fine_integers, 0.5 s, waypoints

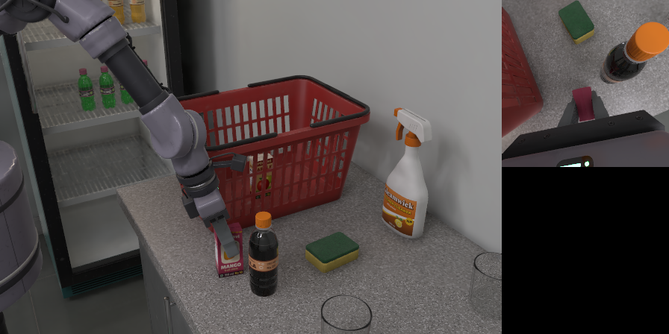R 134 -569 64, 16 -26 -95, -84 -54 0, 26. Camera -675 -883 696, 84 28 -47, 31 -95 -2
13383,-56897,6426,26001,-14148,4088,2608

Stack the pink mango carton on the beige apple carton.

13399,-56894,11764,26059,-14120,4097,2399
